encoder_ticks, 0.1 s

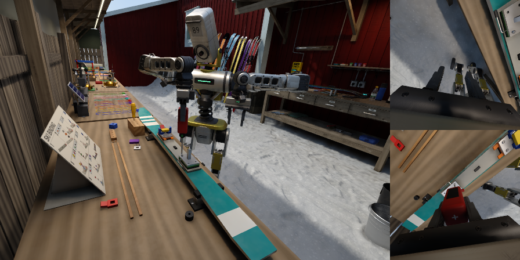R joints 105 6 -95 68 -74 93 136, 488 13 280, -1 1 -100, -96 -28 1, 42. L joints 106 64 -96 132 -79 92 -112, 322 222 234, 0 0 -100, 1 -100 0, 50. Torso joints 459. Base. Camera 1209 271 515, -90 -25 -36, -29 95 6
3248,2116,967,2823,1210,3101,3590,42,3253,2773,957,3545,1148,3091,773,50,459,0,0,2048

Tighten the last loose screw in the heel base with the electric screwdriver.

3268,2102,979,2821,1225,3118,3612,32,3252,2774,956,3546,1146,3091,773,50,459,0,0,2048
